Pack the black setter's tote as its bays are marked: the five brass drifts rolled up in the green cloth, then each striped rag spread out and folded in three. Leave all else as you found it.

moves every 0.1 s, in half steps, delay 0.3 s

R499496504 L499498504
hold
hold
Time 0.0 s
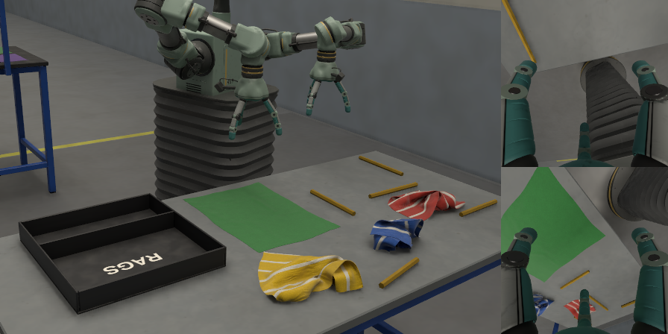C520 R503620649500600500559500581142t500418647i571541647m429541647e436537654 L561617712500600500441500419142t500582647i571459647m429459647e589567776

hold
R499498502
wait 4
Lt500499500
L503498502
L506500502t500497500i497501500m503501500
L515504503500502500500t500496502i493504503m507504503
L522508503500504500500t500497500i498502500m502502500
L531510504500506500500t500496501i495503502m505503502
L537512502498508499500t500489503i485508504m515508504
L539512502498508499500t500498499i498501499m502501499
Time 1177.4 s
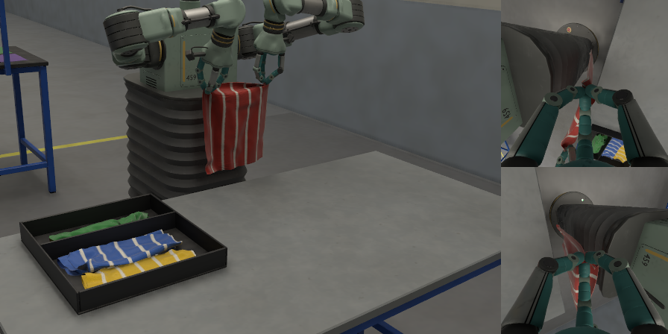C520 R472594659476591533493464593003t500491646i508504646m491505646e426550606 L512592689488598517597515481000t500510646i504496646m495498642e575545719

R499540502500500500500 L498540503
R499540502 L498540503
R499540502 L499538502
R498540503 L499538502
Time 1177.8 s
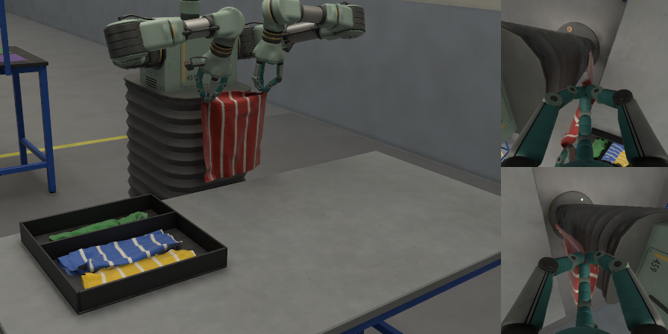C520 R472601660475591534494463593003t500491646i508504646m491505646e426554605 L512599689488598517597516481000t500510646i504496646m495498642e576550717

R499538502 L499538502
R499536502 L499536502
R499530502 L498530503
R498522503 L498522503
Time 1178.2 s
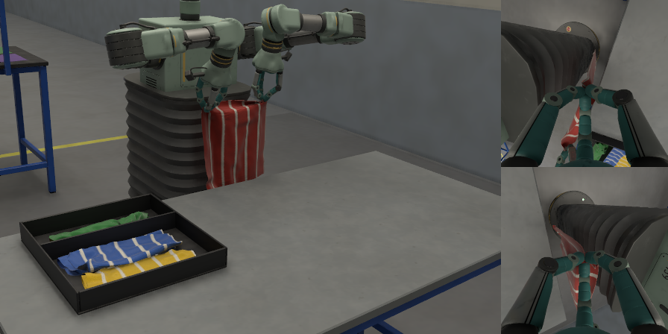C520 R472608660475591534494463593003t500491646i508504646m491505646e426559604 L512606689487598517597516481000t500510646i504496646m495498642e577554717

R498514503 L498516503
L499508502
R499502502
hold
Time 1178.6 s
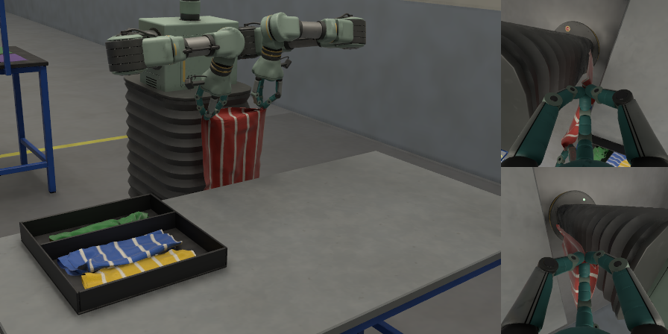C520 R472613660475591534494463593003t500491646i508504646m491505646e427563603 L511611689487598517597516481000t500510646i504496646m495498642e578559716

hold
hold
hold
hold
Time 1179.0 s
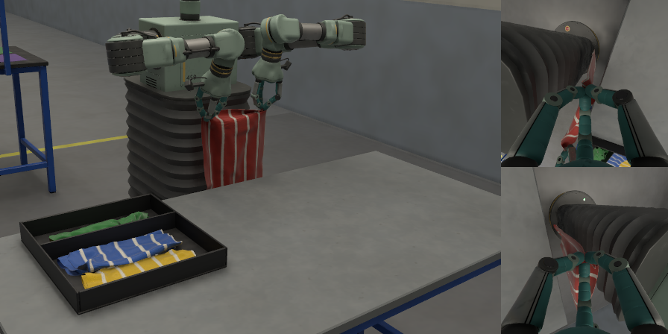C520 R472614660475591534494464593003t500491646i508504646m491505646e427563603 L512612689487598517597516481000t500510646i504496646m495498642e578559716

R501498503
hold
hold
hold
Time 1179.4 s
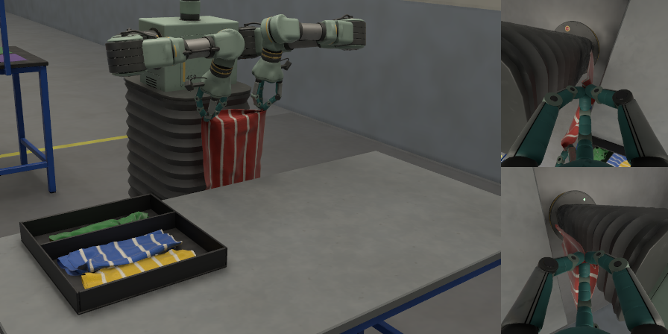C520 R472614660475591534494463593003t500491646i508504646m491505646e427563603 L512612689487598517597516481000t500510646i504496646m495498642e578559716

hold
hold
R500500500 L500502500498500499500
R501506498 L501506498
R503516495502500501500 L503516495
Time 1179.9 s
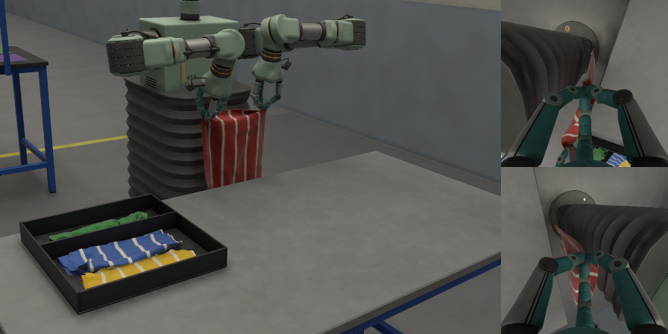C520 R472614660475591534494463593003t500491646i508504646m491505646e427563603 L512612689487598517597516481000t500510646i504496646m495498642e578559716

R504526493503500502500 L507526493498500499500
R507534490 L508536491497500498500
R509540487504500505500 L510542488
R511542483504500505500 L511544486495500497500
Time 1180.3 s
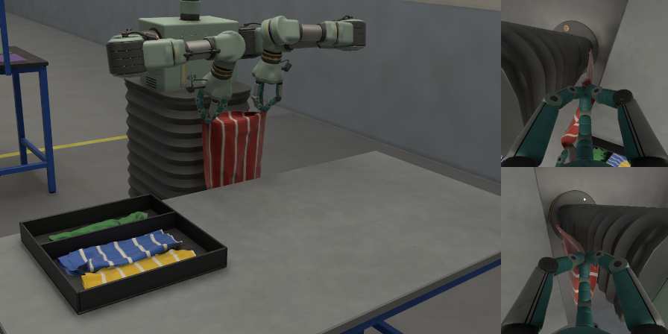C520 R472615659475591534494463593003t500491646i508504646m491505646e427564603 L512614688488598517597515481000t500510646i504496646m495498642e578560716

R513542480504500505500 L514544483495498497500
R515538477503500502500 L519540479493500496500
R520534473503500502500 L519536474493500496500
R521532471503500502500 L522532469492500495500
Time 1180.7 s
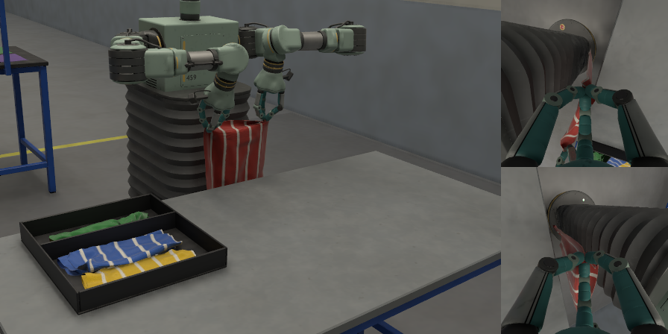C520 R474623656473589537495460592003t500491646i508504646m491505646e428569603 L514622685489598514597513481000t500510646i504496646m495498642e579564716

R523528468503500502500 L523528468494500494500
R525526466503500502500 L526526467494500494500
R526524464503500502500 L526524464492500495500
R526524464503500502500 L526524464492500495500
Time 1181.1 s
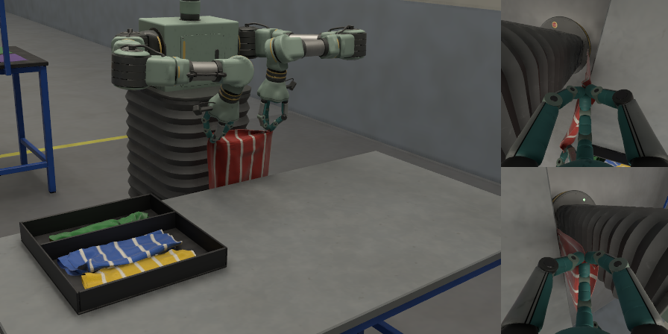C520 R478629651471587539495458591003t500491646i508504646m491505646e429571603 L518628680492599511598510480000t500510646i504496646m495498642e579567716

R526524464503500502500 L526524464492500495500
R527522465503500502500 L527524465492500495500
R527522465502500504500 L527524465493500496500
R526522464 L527524465493500496500
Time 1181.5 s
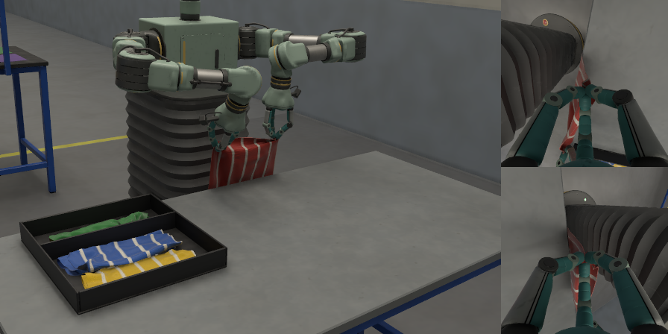C520 R482632646470586541496456590003t500491646i507504646m491505646e431572604 L522631675494600508598507480000t500510646i504496646m495498642e579568716

R526522464 L527524465
R526522464498500499500 L526522464496500495500
R526520464 L527522463
R525520466 L527522463497500498500
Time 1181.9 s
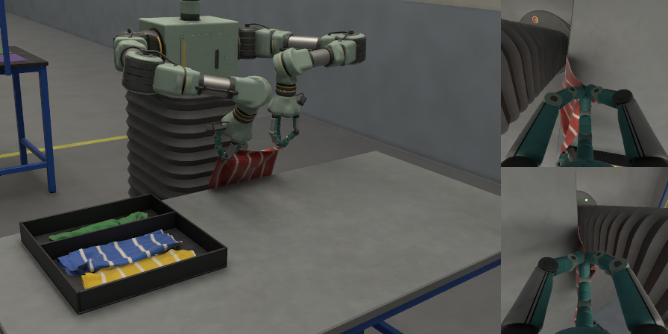C520 R486637640469585542497455589003t500491646i508504646m491505646e435573605 L527636669497600504598504480000t500510646i504496646m495498642e579570715

R525520466497500498500 L527522463497500498500
R526520464 L527522463
R527520465 L527520463497500498500
R526520464 L526520464497500498500
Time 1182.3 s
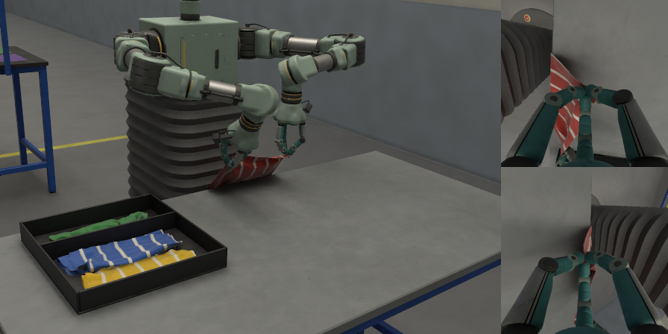C520 R491641633469585542496455589003t500491646i508504646m491505646e440575606 L532640662498600503598502480000t500510646i504496646m495498642e578572713

R526520464498500499500 L527520465
R526520464497500498500 L527522465497500498500
R526520464 L527522463497500498500
R525518466 L527522463
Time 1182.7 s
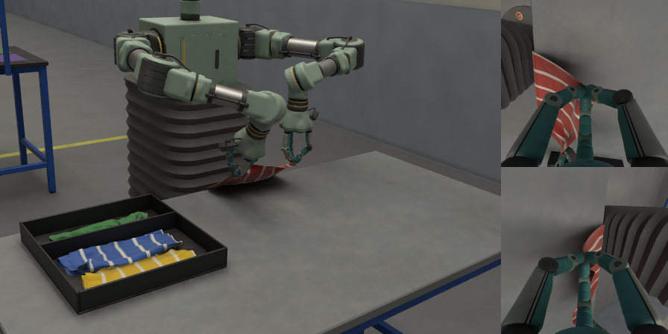C520 R496645627469586541496456590003t500491646i508504646m491505646e445576608 L537644655499600501598501480000t500510646i504496646m495498642e577574712

R525518466497500498500 L527522463
R525518466495500497500 L527520463
R523518468 L527520463498500499500
R523518468496500495500 L527520463
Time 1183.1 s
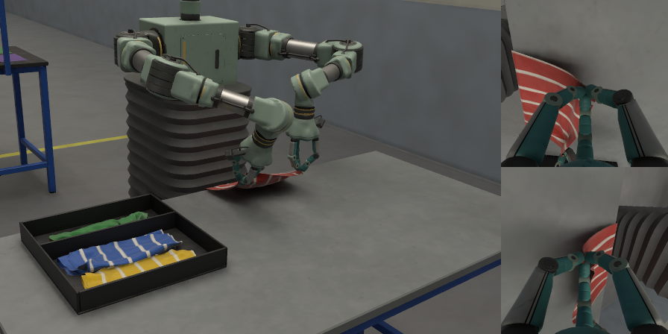C520 R500648621470587540496457590003t500491646i507504646m491505646e449577610 L541648650500600500598500480000t500510646i504496646m495498642e576576710

R523518468496500495500 L528520464
R523516468495500497500 L527520463
R522516469495500497500 L527520463
R521516471495500497500 L525520466
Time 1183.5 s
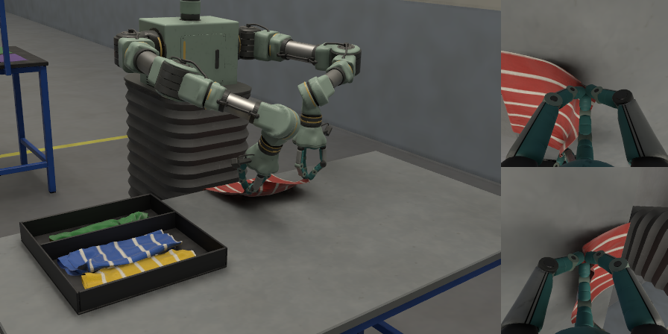C520 R505652615472588538495459591003t500491646i507504646m491505646e456579613 L546652643500600500598500480000t500510646i504496646m495498642e573578706

R517514473495500497500 L521516471
R514510483 L516512479
R507504490497500498500 L511506486
R502502497
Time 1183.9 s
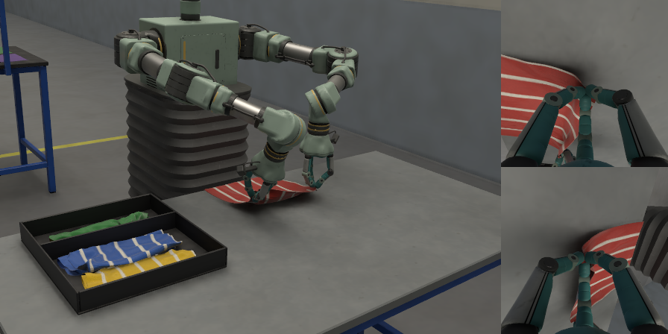C520 R509655609473589536494461592003t500491646i507504646m491505646e462582617 L550655637500600500598500480000t500510646i504496646m495498642e571581703

L501500498
R496498502
hold
hold
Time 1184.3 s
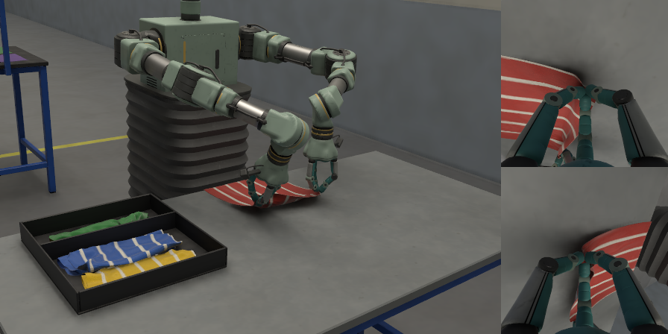C520 R510656607474590535494462592003t500491646i507504646m491505646e465583619 L552657635500600500598500480000t500510646i504496646m495498642e570581702

hold
hold
R494496506
R491496506
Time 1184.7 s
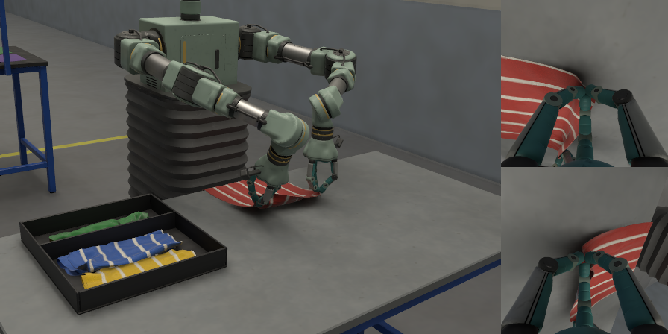C520 R510656607474590535494462592003t500491646i507504646m491505646e465583619 L552657634500600500598500480000t500510646i504496646m495498642e570582702

hold
hold
hold
hold
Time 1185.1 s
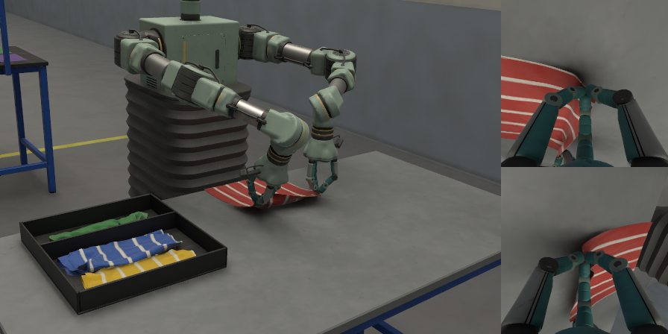C520 R510656607474590535494462592003t500491646i507504646m491505646e464583618 L552657635500600500598500480000t500510646i504496646m495498642e570582702

hold
hold
B506500500
B516500499
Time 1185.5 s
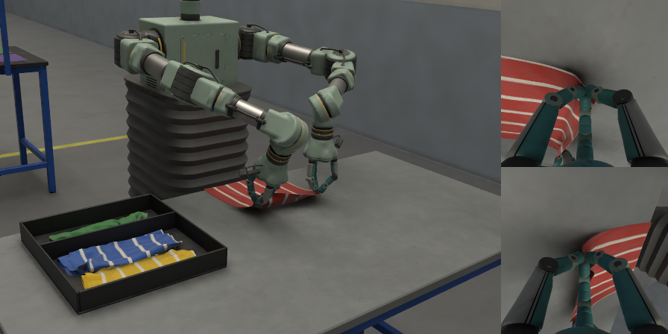C520 R510656607474590535494462592003t500491646i507504646m491505646e464583618 L552657635500600500598500480000t500510646i504496646m495498642e570582702

B527500498
R502504497 B534500498
B535500498
L500498500 B531500498
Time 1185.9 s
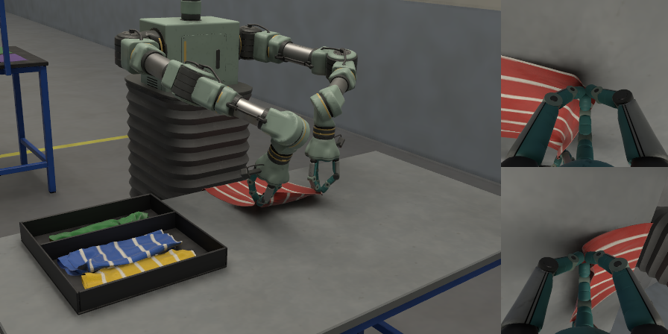C520 R511655605475590535494463593003t500491646i507504646m491505646e466583616 L554656632501600499598499479000t500510646i504496646m495498642e571582699

B523500499
B511500500
hold
hold
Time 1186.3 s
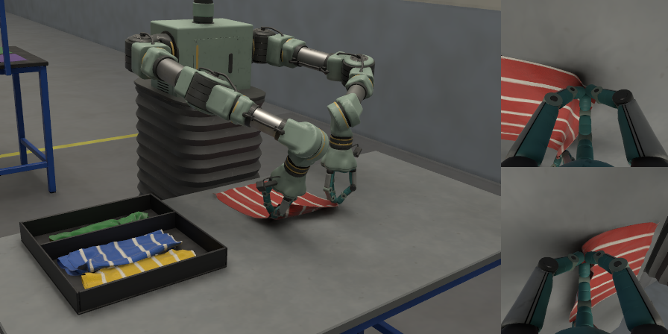C520 R521657591474590536495462592003t500491646i507504646m491505646e474583605 L563658618500600500598500479000t500510646i504496646m495498642e580582687

R492496509
R496502502
hold
R498500499
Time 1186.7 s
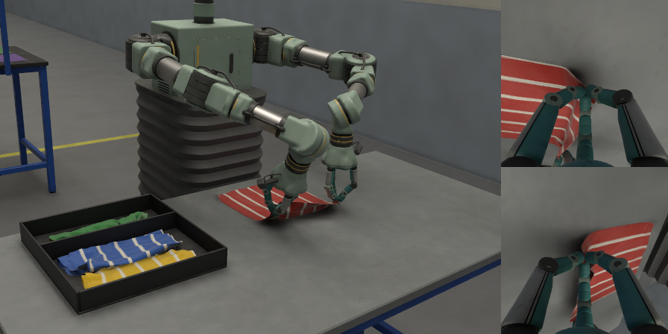C520 R520655592475590535494463593003t500491646i507504646m491505646e474582602 L563656619501600499598499479000t500510646i504496646m495498642e582581685

hold
hold
hold
hold
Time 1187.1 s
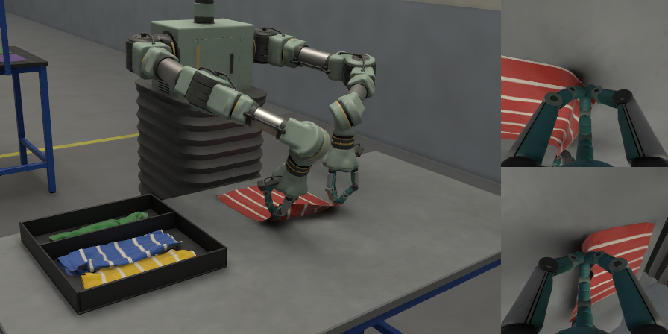C520 R521656591474590535495462592003t500491646i507504646m491505646e475583602 L564657617500600500598500479000t500510646i504496646m495498642e581582685

hold
hold
hold
R496496502 L499498502
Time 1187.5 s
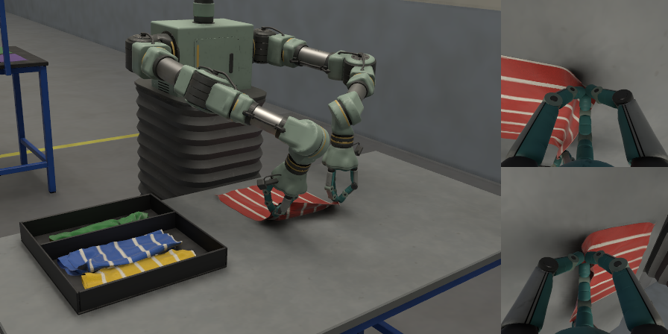C520 R521655591475590535494462592003t500491646i507504646m491505646e475583602 L563657618500600499598500479000t500510646i504496646m495498642e581582685

R497496501498500499500 L500500500
R499498497497500498500 L502506497
R502500494493500496500 L503510495500498500500
R504502491493500496500 L506512494
R504500491492500495500i470483474 L506512494
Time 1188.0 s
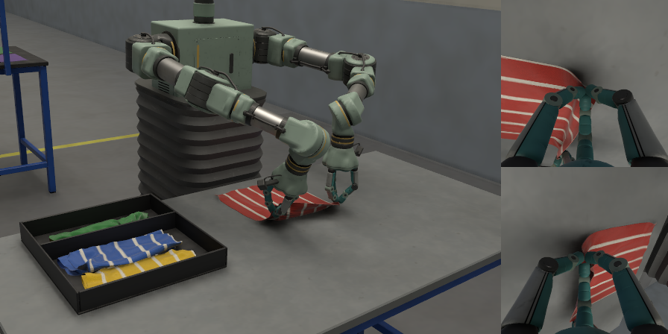C520 R521655591475590535494463593003t500491646i507504646m491505646e475583602 L564657618500600500598500479000t500510646i504496646m495498642e581582684

R503498492t500519488i476486482m525486482 L503508495
R501496496494498494500t500506496i492495494m510494494 L501504498
R499494494494500494500t500496500i503502500m498501500 L501502498
R498494496493500496500t500496500i504503500m497502500
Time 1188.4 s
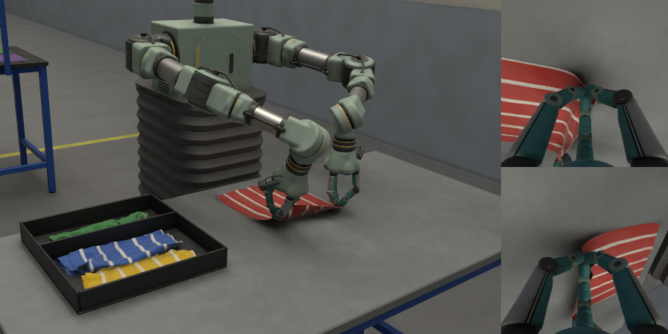C520 R522656589477592532494466594003t500491646i507504646m491505646e475583602 L565659616500600500598500480000t500510646i504496646m495498642e580583684

R498494496493500496500t500492500i508505500m494505500 L500502500
R498494496495500497500t500495500i506504501m495504500 L500500500
R499494494495500497500t500494500i506504500m495503500 L500500500
R499494494495500497500m496502500 L500500500
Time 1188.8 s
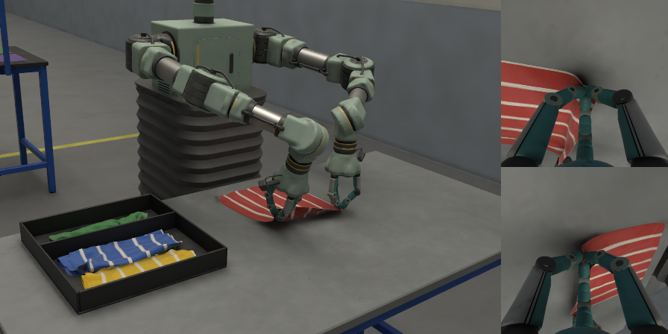C520 R523656587479593529492469595007t500488646i509505646m489506647e473582601 L565660616500600500598500480000t500510646i504496646m495498642e580584683

R499494494495500497500t500496500i504502500m496502500 L500500500
R498494496493500496500t500496500i504502500m496502500 L500500500
R497488493493500493500 L500500500
R495484492491500492500t500497500
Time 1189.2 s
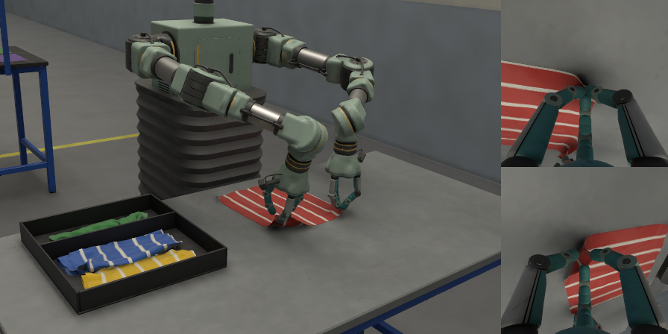C520 R523656586481595526492472596022t500481646i516510646m484509646e472581600 L565661615500600500598500480000t500510646i504496646m495498642e580584683

R493478488491500492500 L500498500
R493476488490500493500i501501500m499501500
R494472487488500492500
R494472487488500492500t500499500i501501500m499501500
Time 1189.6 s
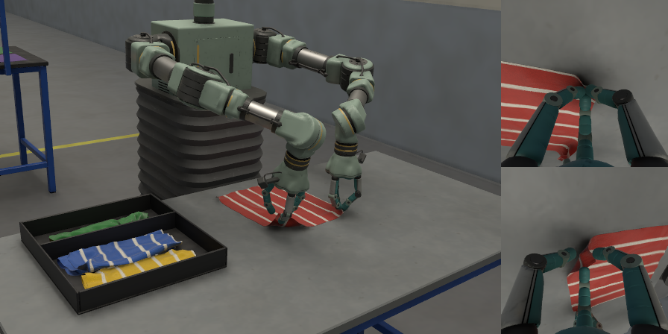C520 R523654584484596522491477597030t500477646i520511646m480511646e468579598 L566661615500600500598500480000t500510646i504496646m495498642e579585683

R494472487489500491500
R493472488489500491500 L499496502
R495474490489500491500
R495476490490500493500i501500500m499500500 L500496500
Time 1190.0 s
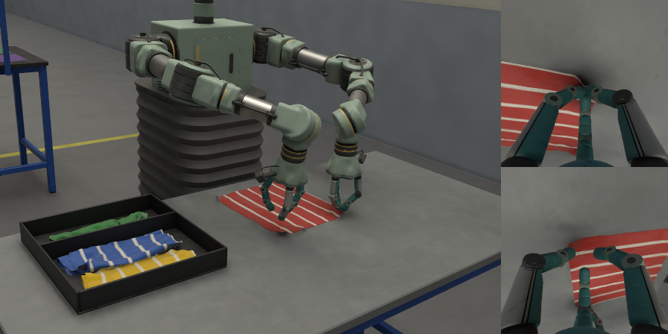C520 R523651582488598516490482598032t500476646i521512646m479512646e465576596 L566661615500600500598500480000t500510646i504496646m495498642e579585683

R495482492492500495500
hold
L499498502
hold
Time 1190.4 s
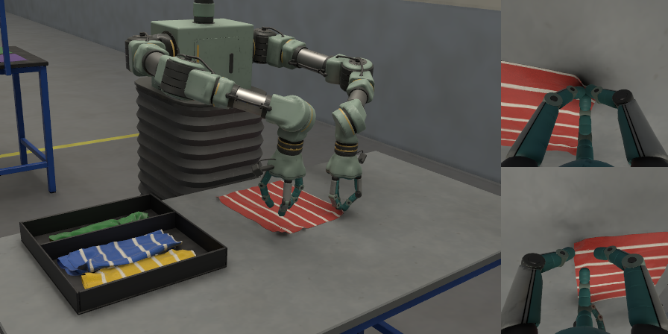C520 R522647579493599511489489599033t500475646i521512646m479512646e460573594 L566661615500600500598500480000t500510646i504496646m495498642e579585682

R499496502
hold
hold
hold
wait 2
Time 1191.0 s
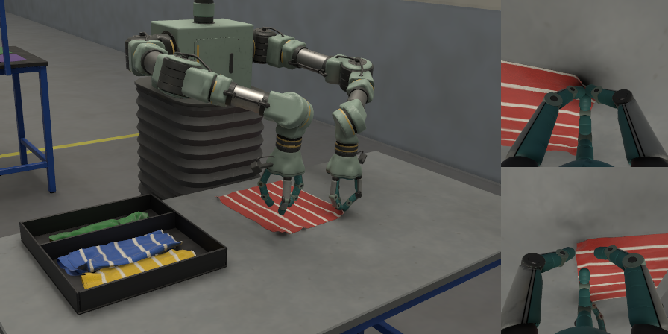C520 R522646578494599509489491599034t500475646i522512646m478512646e459572593 L566661614500600500598500480000t500510646i504496646m495498642e579585682

R501498503
hold
hold
hold
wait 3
